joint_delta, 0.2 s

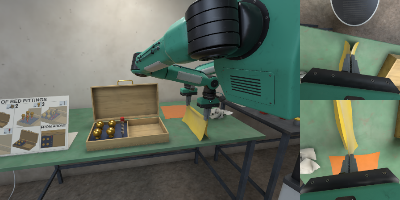R joints 78 28 -101 85 79 -73 73, 624 -130 132, 1 -1 -100, 23 97 -1, 2. L joints 77 6 -109 107 70 -76 94, 384 -76 132, 1 0 -100, 22 97 0, 3. Torso joints 779. Base. Camera -208 524 494, 88 -37 -30, -40 -92 -2

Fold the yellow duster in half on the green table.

R522532495532515493496502 L510472521491522480509503 B500500500
